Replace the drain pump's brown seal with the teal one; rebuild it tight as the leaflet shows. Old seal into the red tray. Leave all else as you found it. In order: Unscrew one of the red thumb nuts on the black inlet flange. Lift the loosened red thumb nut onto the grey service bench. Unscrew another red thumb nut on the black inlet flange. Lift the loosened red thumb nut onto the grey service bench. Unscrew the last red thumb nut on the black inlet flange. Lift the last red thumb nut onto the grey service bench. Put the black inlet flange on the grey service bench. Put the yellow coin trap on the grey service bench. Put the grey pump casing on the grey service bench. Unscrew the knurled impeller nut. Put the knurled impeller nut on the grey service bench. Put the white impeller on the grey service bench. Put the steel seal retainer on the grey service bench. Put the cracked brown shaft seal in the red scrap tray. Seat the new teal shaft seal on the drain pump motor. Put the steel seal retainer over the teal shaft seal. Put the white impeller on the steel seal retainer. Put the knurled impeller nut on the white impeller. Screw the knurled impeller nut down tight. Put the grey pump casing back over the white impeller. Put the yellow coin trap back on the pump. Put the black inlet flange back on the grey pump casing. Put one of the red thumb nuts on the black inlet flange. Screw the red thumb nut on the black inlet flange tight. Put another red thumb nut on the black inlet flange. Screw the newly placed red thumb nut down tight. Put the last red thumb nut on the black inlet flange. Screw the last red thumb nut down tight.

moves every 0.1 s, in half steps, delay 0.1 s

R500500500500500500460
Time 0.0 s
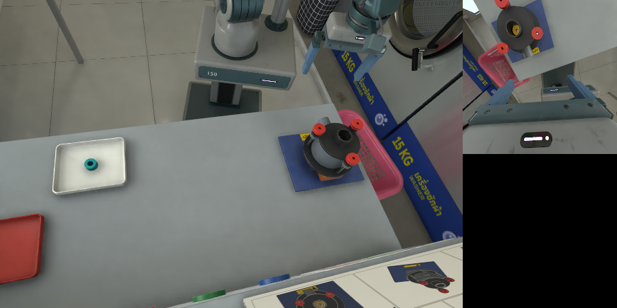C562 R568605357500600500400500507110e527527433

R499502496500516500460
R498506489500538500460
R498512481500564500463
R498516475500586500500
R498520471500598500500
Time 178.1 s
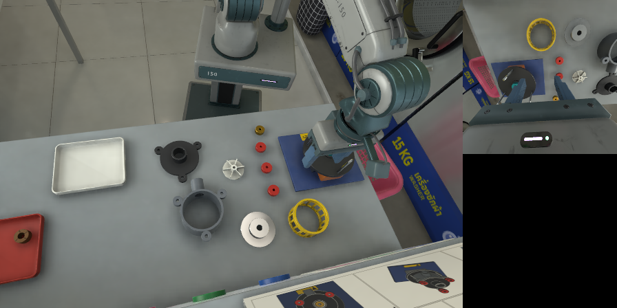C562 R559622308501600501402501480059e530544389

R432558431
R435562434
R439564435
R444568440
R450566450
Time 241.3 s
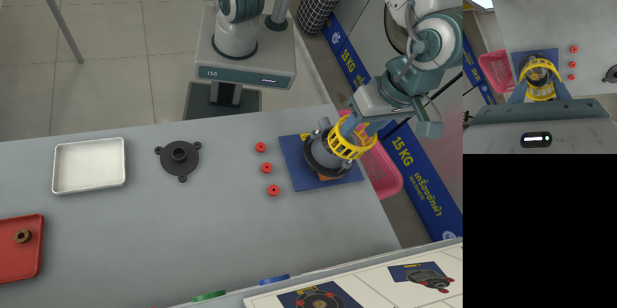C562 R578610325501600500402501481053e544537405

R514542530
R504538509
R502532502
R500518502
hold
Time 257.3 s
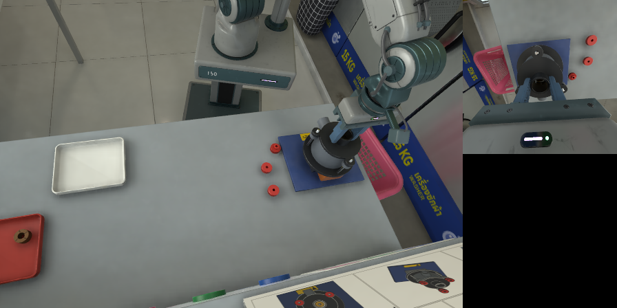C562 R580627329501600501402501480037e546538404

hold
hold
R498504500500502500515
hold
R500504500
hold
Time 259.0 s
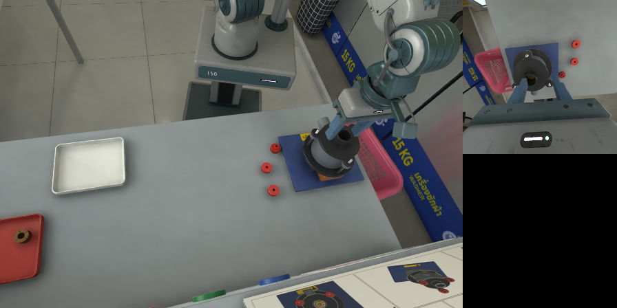C562 R572615323501600501402501481052e542537404

R412524443
R422546447
R432566456
R446582465
R461592475
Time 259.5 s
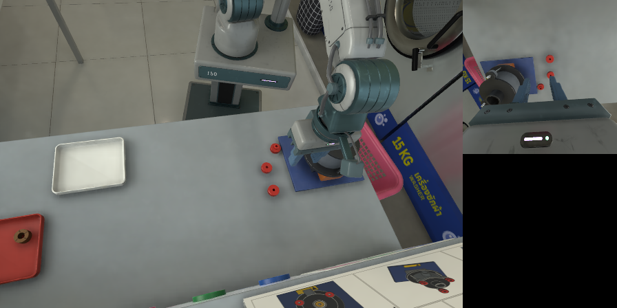C562 R550624309501600501402501480040e538542393

R475596484
R486590491
R493568496
R498546498
R500522500
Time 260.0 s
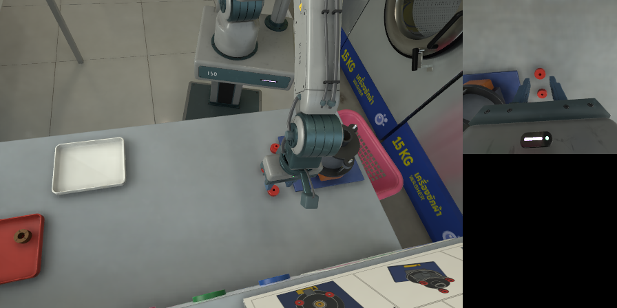C562 R544648305501600501402501480040e537549383

hold
hold
hold
hold
R498518498
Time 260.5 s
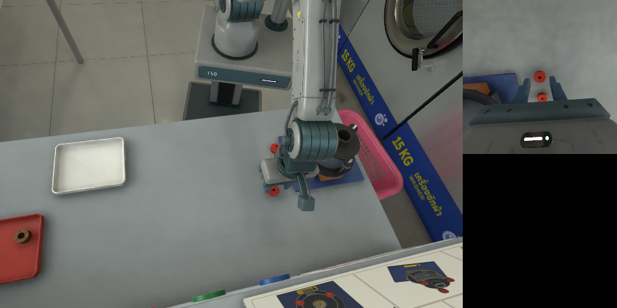C562 R544649305501600501402501480040e537549383

R498534498
R500538498500500498500
R500528500
R500516502
R500506500
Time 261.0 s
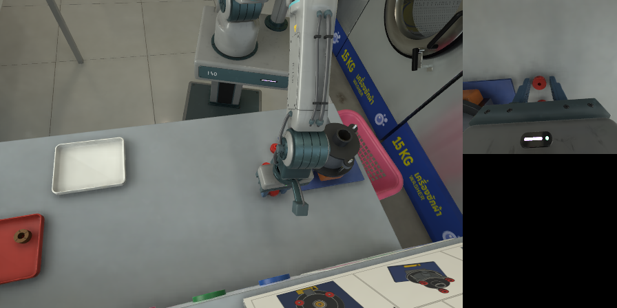C562 R544657305501600501402502480040e537552380

hold
R500500500500500500460
hold
hold
hold
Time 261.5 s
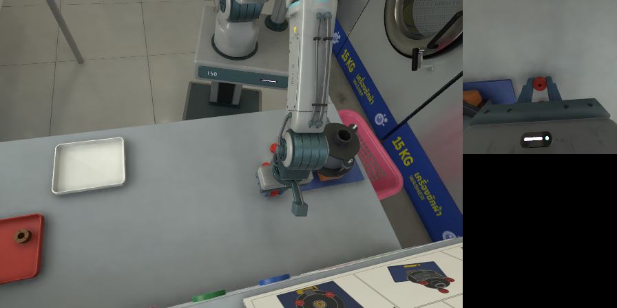C562 R544657305501600501402502480027e537552379

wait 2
R500490500
R500478500500494500500
R500464500500466500500
R502456502500434500500
R503446505498412500500
R505442507498402500500
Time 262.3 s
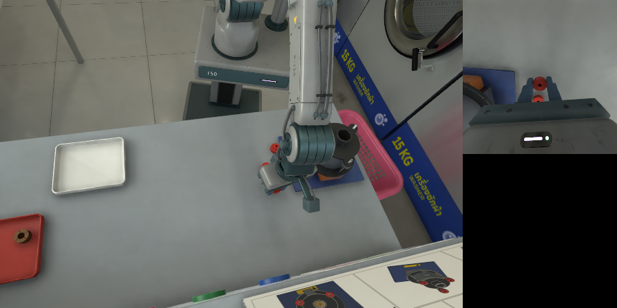C562 R544649305501600501413502450027e534548383

R508442512498398500500e482478525
R513444515500398500500
R517444522500398500500
R517448524500396500500
R520452527500396498500
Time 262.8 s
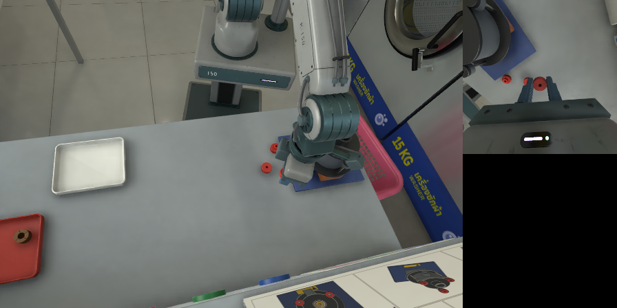C562 R547635309501600501480501402027e530544388

R523454532500398498500
R527458535498398500500
R528462537498396500500
R530468540500396500500
R531472542500398498500
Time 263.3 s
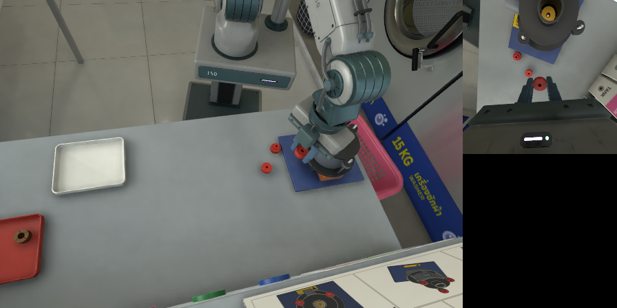C562 R554623318501600501575500433027e525537398

R533474543500398498500
R533478544500398500500
R533482543500402500500
R530486540500412498500
R522492530500434498500e487494511
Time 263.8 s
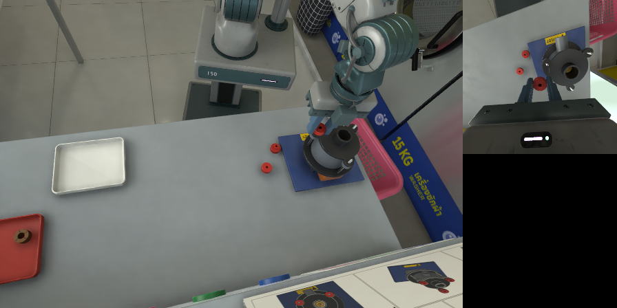C562 R563617329501600501598499519027e524534405

R516496520500454500500e464504494
R508498510500476500500e464506488
Re481504494
hold
R500500500500500500500
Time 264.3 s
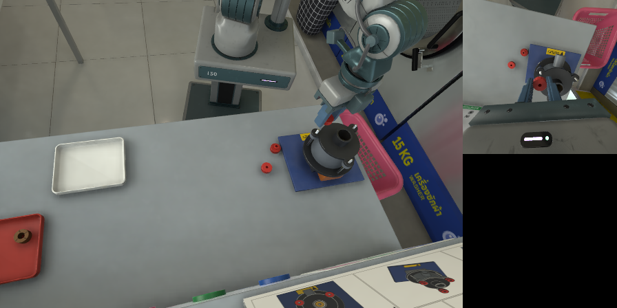C562 R566616333501600501589499546027e518534404

hold
hold
hold
R502514500
R502530502
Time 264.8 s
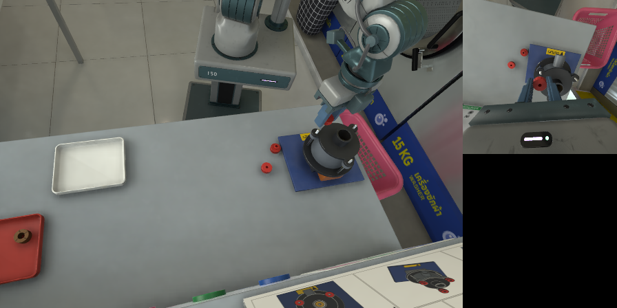C562 R566616333501600501589499546027e518535404

R502538502498500500500
R502534502
R502526502
R500520500
R498516500
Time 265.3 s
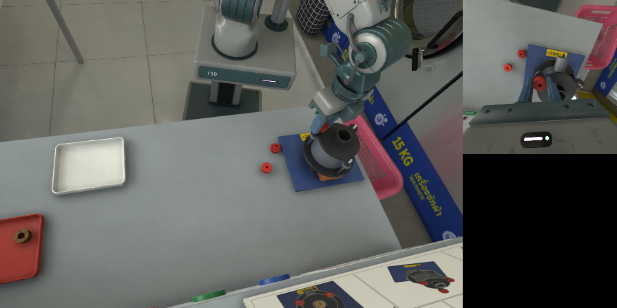C562 R566625334501600500589499546027e518536402

R500514500
R500510500
hold
hold
R500502500502546498500
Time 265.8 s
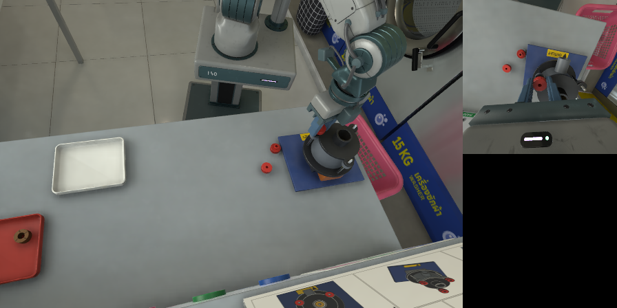C562 R566627334501600500589499546027e518536401

R500502500502592498500
R500502500502614498500
R498502500502616498500
R498502500502614498500
R498502500502614498500
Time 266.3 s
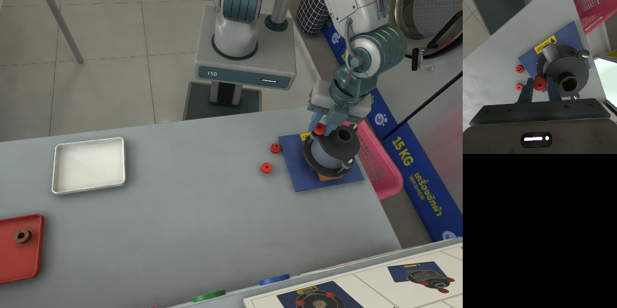C562 R566627334501600500593499464027e522535403

R498502500502614500500
R498502500502614500500
R498502502502616500500
R496502501502616500500
R496502501502614500500
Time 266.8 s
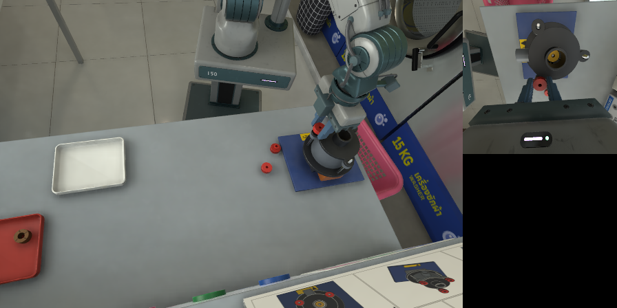C562 R567627333501600500505500400027e528534405

R496502501502614500500
R495502503502614498500
R497502503504614499500
R497502503504614499500
R497502503504614499500
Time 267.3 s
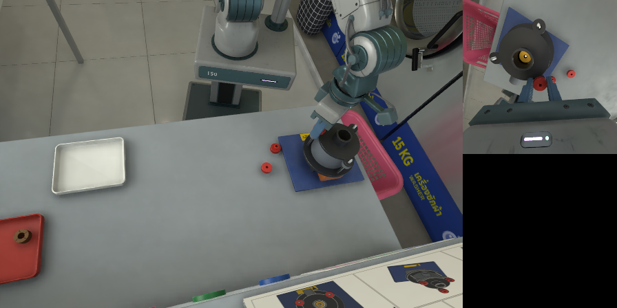C562 R566627333501600499422501437027e530533407

R497502503504614499500
R497502503504614499500
R497502503504614499500
R497502503502614498500
R499502504502616498500
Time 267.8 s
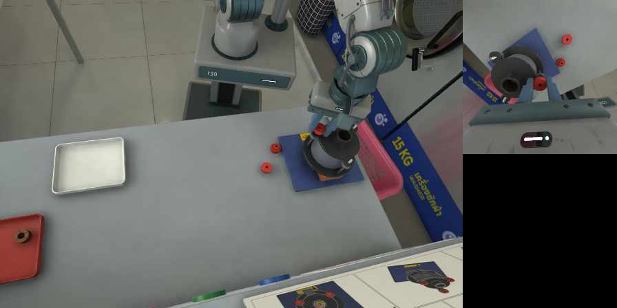C562 R566627333501600500406501535026e534533408

R499502504502616498500
R499502504502614498500
R499502504502614498500
R500502502502614498500
R500502502502614498500
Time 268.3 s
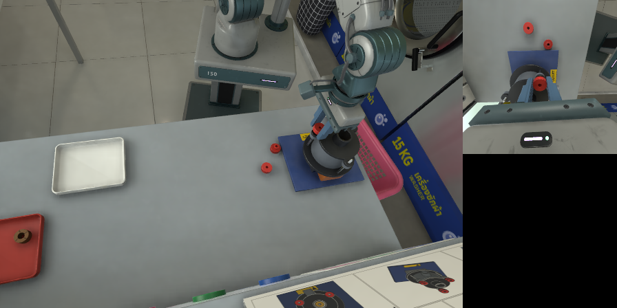C562 R566627333501600500495500600026e538533410

R500502502502614500500
R500502502502614500500
R500502502504614499500
R500502502504608499500
R500502502504582501500
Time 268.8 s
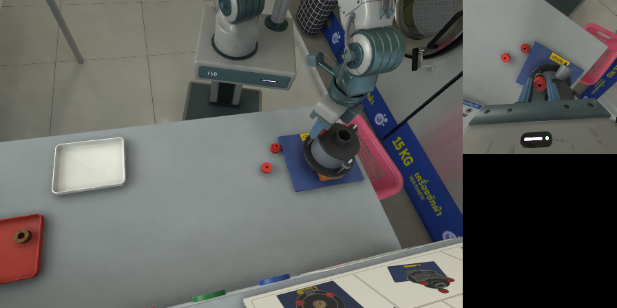C562 R566627334501600499583499556026e541533411

R498502502502552500500e532504505
R498504502502538498500e558510515
R498504502502534498500e576516519
R498504502502526500500e568518516
R498502502502518500500e549516509
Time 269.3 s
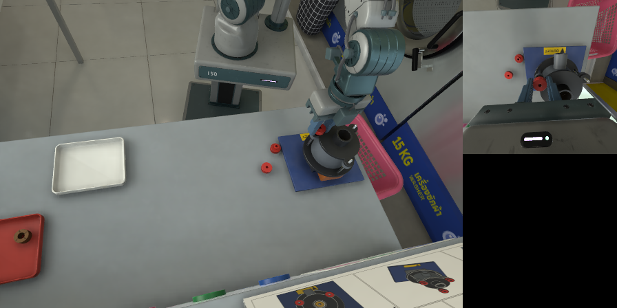C562 R566627334502600500597499524026e551535414

R498502502502510500500
hold
hold
R498502500502500500510
R498502500502500500509
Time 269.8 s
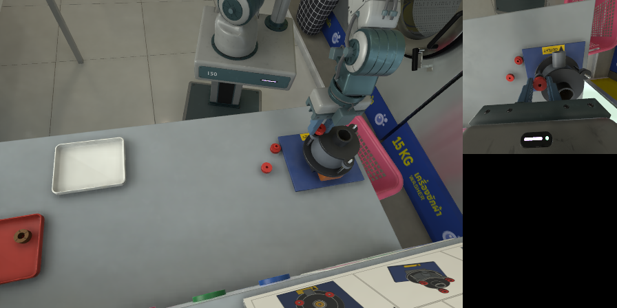C562 R566627334501600500599499517026e557537416

hold
hold
R500500500500482500500
R500500500498438500500
R500500500498402500500
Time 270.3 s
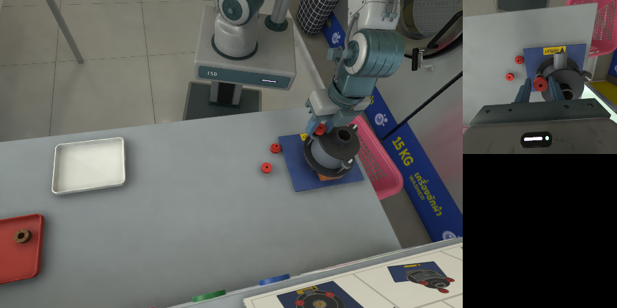C562 R566627333501600500594499535035e556537415

R498498502498388500500
R500498500500386500500
R500498500500386500500
R500500500498386498500
R500500500498386498500
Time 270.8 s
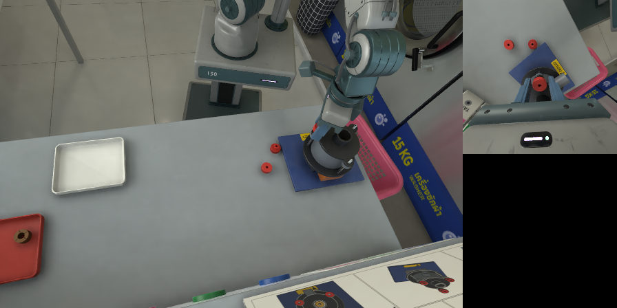C562 R566627334501600500527499596035e550535414

R500500500498386500500
R500500500498386500500
R500500500500386500500e489498495
R500500500500386500500
R500500500500386500500
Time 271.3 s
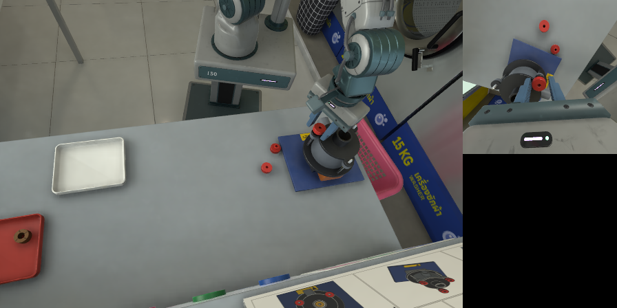C562 R566627334501600500423501564035e545534412

R498498500498386500500
R500498500498386500500
R500500500498386500500
R500500500500386500500
R500500500500386500500
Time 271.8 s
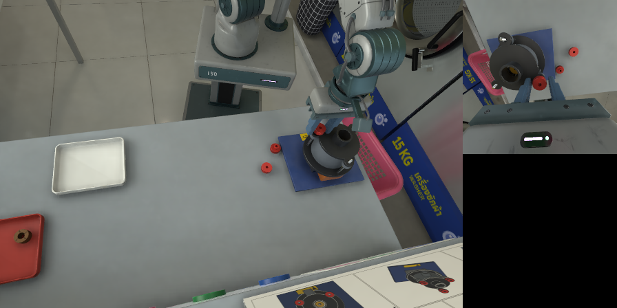C562 R566627333501600500403501476035e541534411

R500500500498386500500
R498500500498386500500
R500500502500386500500
R500500500500386500500e495500497
R500500500498386500500
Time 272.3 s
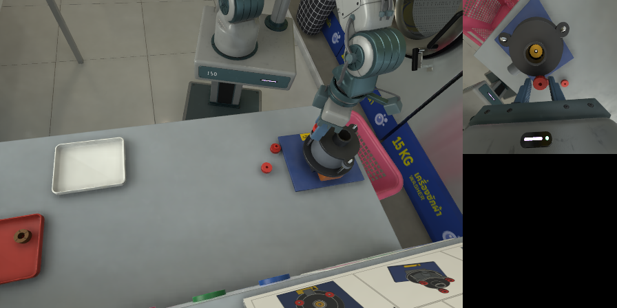C562 R566627334501600501483501402035e537533409

R500500500498386500500
R500500500498386500500
R500500500500386500500
R500500500500386500500
R500500500498386500500
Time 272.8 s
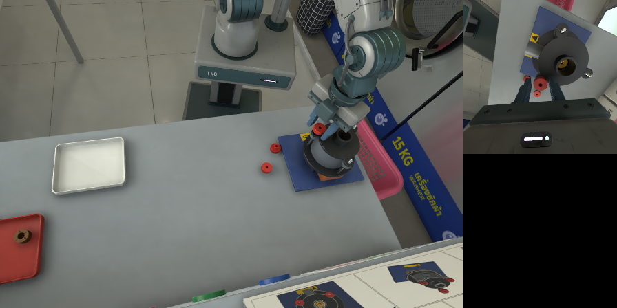C562 R566627334501600501569500428035e535533408

R500500500498386500500
R500498500498386500500
R498500500500400500500
R500500500500430500500
R500500500500454500500
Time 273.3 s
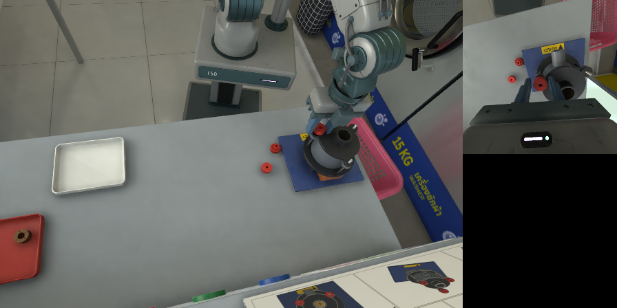C562 R566627334501600500598499521035e531534407

R500500500500466500500e474502488
R500500500500470500500e448508476
R498500500500476498500e446510475
R498500500500482498500e461508483
R502498500
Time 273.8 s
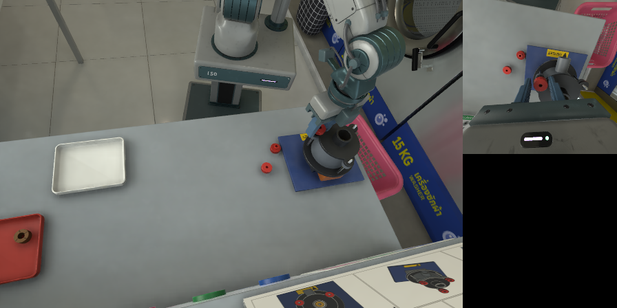C562 R566627334501600501590498544035e523535403

hold
hold
R500500500498500500465
hold
R498500500500500500500
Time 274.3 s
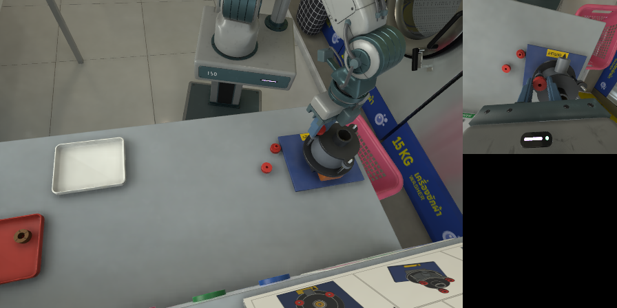C562 R566627334502600500589499546026e521535402

hold
R498500500500508500500
R500500500500546500500
R500500500502588500500
R500500500502610500500
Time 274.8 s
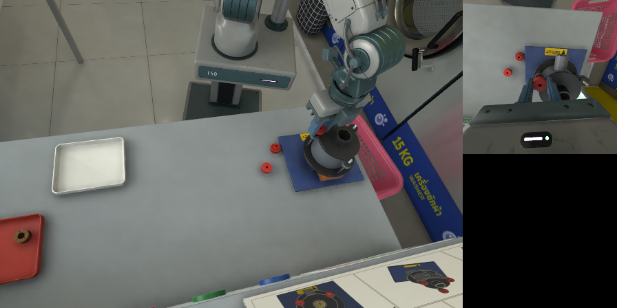C562 R566627334502600500599498515026e522535403

R498500500502614500500
R498500500502614500500
R498500502502614500500
R498500502502614500500
R498500502502614500500
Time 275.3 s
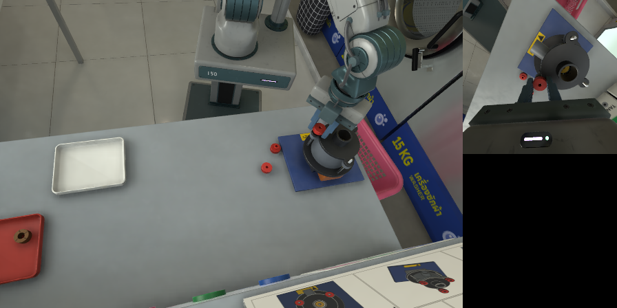C562 R566627333502600500563499422026e527534405

R498500502502614500500
R498500502504614501500
R498500502504614499500
R498500502504614499500
R498500502502616500500
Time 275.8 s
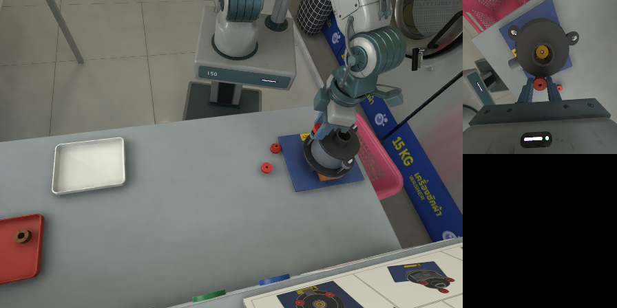C562 R566627333502600500464500407026e531534407

R497500503504614501500
R497500503504614499500
R497500503502614498500
R497500503502614498500
R497500503502614498500
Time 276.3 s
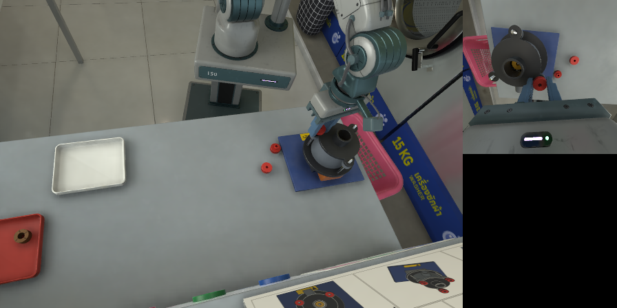C562 R566627333501600499401501484026e534533408

R497500503502614498500
R497500503502614498500
R497500503502614498500
R499500504502614498500
R499500504502614498500
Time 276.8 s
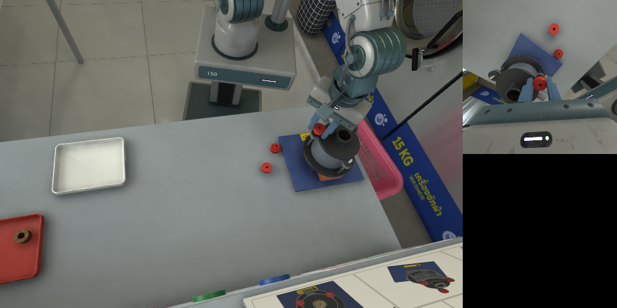C562 R566627333501600500429501570026e537533409

R500500502502614498500
R500500502502614498500
R500500502502614500500
R500500502504614501500
R500500502504614499500
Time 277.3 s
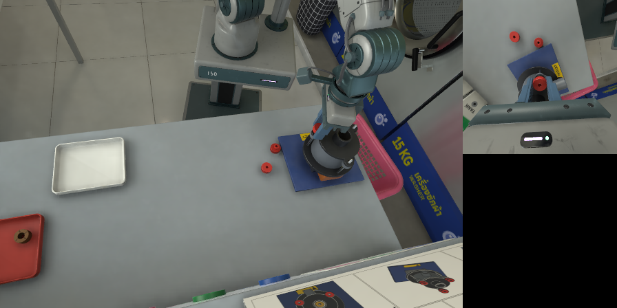C562 R566627333501600499535500594026e540533411

R498500502504616499500
R498500502502610498500
R498500502502582498500
R498500502502552498500e519504504
R498502502502536498500e545508510
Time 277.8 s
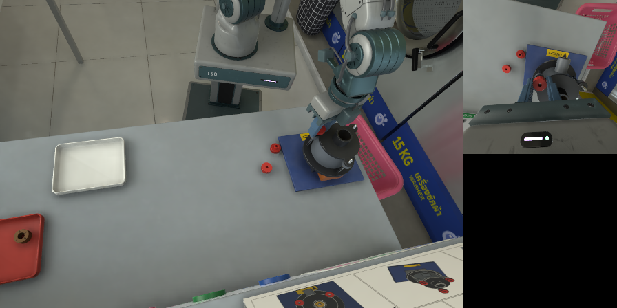C562 R566627333501600500591499541026e543534412

R498502502502532498500e566514517
R498502502502526500500e564516517
R498500502502520500500e549514511
R498500502502512500500
hold
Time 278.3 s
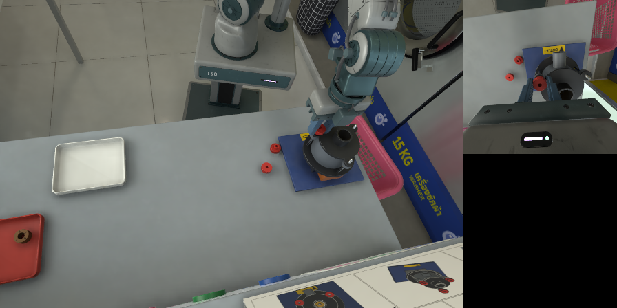C562 R566627333501600500598499518026e556537415

hold
R498500502500498500510
R498500502500498500509e506502501
hold
hold
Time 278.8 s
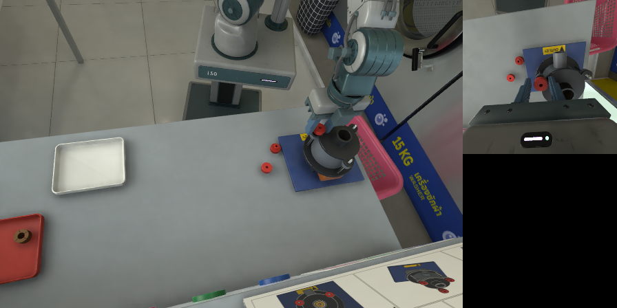C562 R566627334501600500598499517035e557537416

R500500500500486500500
R500500500500446500500
R500500500500406500500
R498500500498388500500
R500498500498386498500
